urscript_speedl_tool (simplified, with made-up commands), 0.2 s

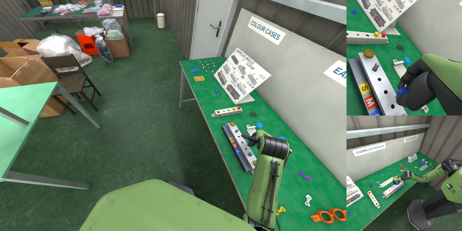R 403 571 236, 3 100 4, 69 -5 72, 10, tips 16 35 124, 24 60 125, 6 59 125, -10 43 56. Base. Camera 691, 0 81 58, 100 0 0

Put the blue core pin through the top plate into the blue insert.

speedl(in_tool([-0.030, -0.024, 0.049, 0.16, 0.00, 0.16]), a=5)
rq_move(255)
set_thumb([0.000, 0.000, 0.000])
set_index([0.000, 0.000, 0.000])
set_middle([0.000, 0.000, 0.000])
set_ring([0.000, 0.000, 0.000])
set_base([0.000, 0.000, 0.00])
